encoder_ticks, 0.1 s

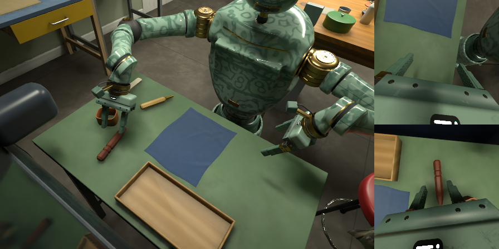R joints 103 40 -79 89 -135 91 1, 681 -206 924, 47 11 -88, 35 -94 6, 50. L joints 96 75 -63 125 -93 99 -68, 423 237 964, 1 -50 -86, -100 0 -1, 110. Torso joints 188. Base. Camera 936 235 1505, -55 -34 -76, -59 80 7
3223,2508,1154,3062,508,3083,2057,50,3141,2901,1335,3470,985,3169,1274,110,188,0,0,2048

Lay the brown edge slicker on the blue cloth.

3196,2501,1176,3038,492,3057,2132,50,3141,2902,1335,3471,986,3169,1274,110,188,0,0,2048
